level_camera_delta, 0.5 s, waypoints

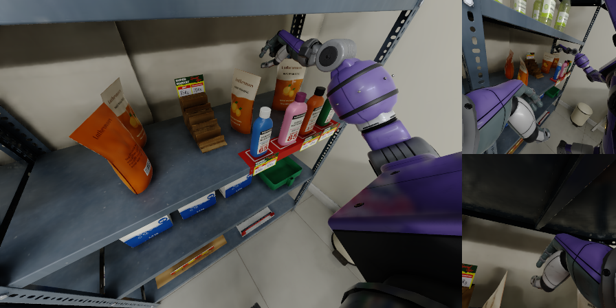R 111 136 600, -63 62 47, -12 -68 72, 10, tips 15 29 124, 15 64 126, 7 43 74, -10 40 66. L -319 173 -97, 70 71 -5, -7 0 -100, 46, tips 15 -16 124, 23 -78 126, 6 -77 125, -10 -40 66. Base. Head -31 44. Camera 388, 0 70 72, 100 0 0

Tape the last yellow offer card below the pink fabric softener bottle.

R338522513467486489500t500500500i500500499m500500500r500500500 L500500500500500500500t500500500i500499500m500500500r500500500 E500500
